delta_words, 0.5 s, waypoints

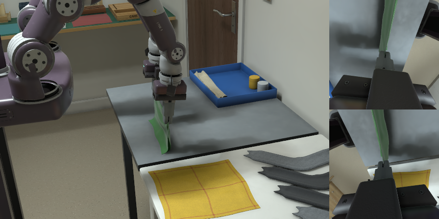R -21 653 1289, -11 99 -3, 97 11 20, 2. L -59 653 1477, -10 99 -2, -97 -10 -20, 2. Base. Camera 766, -2 43 90, 100 5 0

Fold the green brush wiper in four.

R right 28 down 22 away 6 tipleft 1 close 2 L right 27 down 23 away 5 tipleft 1 close 2 B500500500
